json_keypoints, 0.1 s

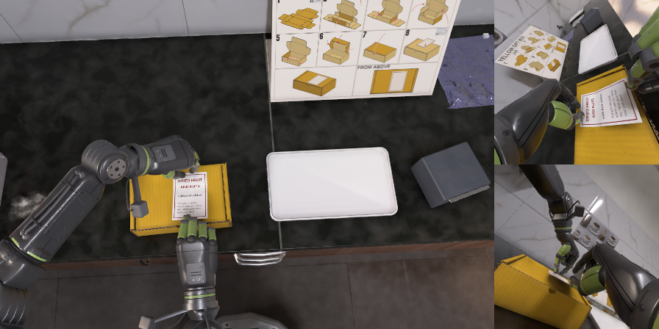R 443 72 965, 85 0 -53, 53 -1 85, 0, tips 15 36 123, 16 56 123, 7 43 72, -10 40 64, -21 40 58. L 565 74 933, 4 -11 -99, -32 94 -11, 1, tips 15 -36 124, 16 -59 125, 6 -44 75, -10 -40 66, -22 -40 59. Base. Camera 253 -22 1842, 33 -4 -94, -11 -99 1
{"right": {"points": [341.8, 71.7, 1028.8, 437.9, 71.6, 956.3, 448.6, 71.4, 973.2], "thumb": [15.5, 35.7, 122.7], "index": [16.3, 56.3, 123.3], "middle": [6.6, 43.2, 71.9], "ring": [-9.9, 40.3, 63.8], "little": [-21.2, 39.5, 57.5]}, "left": {"points": [559.3, 86.4, 1052.7, 561.3, 83.5, 932.3, 567.9, 64.1, 934.7], "thumb": [15.4, -35.9, 124.0], "index": [15.8, -59.3, 125.4], "middle": [6.2, -43.7, 74.6], "ring": [-10.3, -40.5, 65.9], "little": [-21.8, -39.6, 59.1]}, "base": [0.0, 0.0, 0.000]}

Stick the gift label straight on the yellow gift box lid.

{"right": {"points": [367.1, 69.2, 1045.2, 454.1, 70.8, 961.6, 469.6, 70.7, 981.6], "thumb": [15.3, 32.4, 123.9], "index": [15.3, 62.3, 125.3], "middle": [6.6, 43.2, 74.1], "ring": [-10.0, 40.4, 65.9], "little": [-21.2, 39.1, 59.6]}, "left": {"points": [559.4, 88.0, 1044.5, 559.8, 89.2, 923.6, 568.9, 62.2, 926.8], "thumb": [12.3, -28.1, 125.1], "index": [15.7, -59.6, 125.5], "middle": [6.8, -43.7, 74.2], "ring": [-10.4, -40.6, 65.9], "little": [-21.6, -39.6, 59.1]}, "base": [0.1, 0.0, 0.000]}
